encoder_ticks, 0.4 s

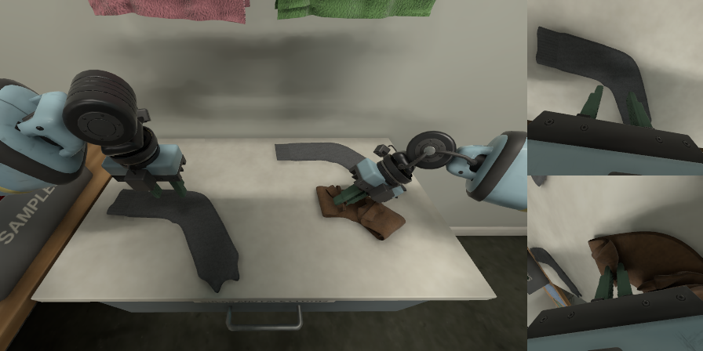R joints 115 58 -94 104 -69 57 -142, 507 -195 805, 0 57 -82, -1 -82 -57, 8. L joints 113 47 -72 119 82 -100 70, 477 200 885, 13 0 -99, 1 -100 0, 42. Torso joints 323. Base. Head 0 48. Camera 219 0 1222, 67 0 -74, 0 -100 0
3360,2703,976,3236,1260,2696,433,8,3333,2579,1231,3404,2982,907,2848,42,323,0,0,2048,2048,2595

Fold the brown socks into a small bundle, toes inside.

3355,2705,978,3236,1263,2691,426,8,3333,2579,1231,3404,2982,906,2848,42,323,0,0,2048,2048,2594
